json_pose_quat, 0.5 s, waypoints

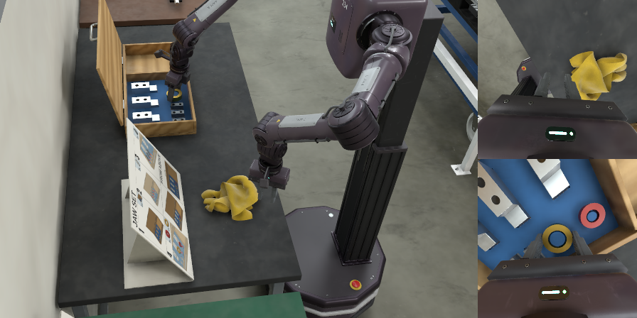R 601 -341 38, 15 -9 -98, -49 -87 0, 57. L 366 273 100, -1 0 -100, 88 -47 -1, 29. Base. Camera 678 1367 1348, -14 -70 -70, -99 15 5
{"right": {"position": [0.601, -0.341, 0.038], "rotation": [0.024, 0.963, -0.255, 0.085], "gripper": 0.057}, "left": {"position": [0.366, 0.273, 0.100], "rotation": [0.003, -0.857, -0.515, 0.002], "gripper": 0.029}, "base": [0.000, 0.000, 0.000]}

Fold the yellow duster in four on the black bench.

{"right": {"position": [0.602, -0.341, 0.036], "rotation": [0.021, 0.963, -0.255, 0.086], "gripper": 0.047}, "left": {"position": [0.413, 0.280, 0.033], "rotation": [0.001, -0.853, -0.523, -0.001]}}
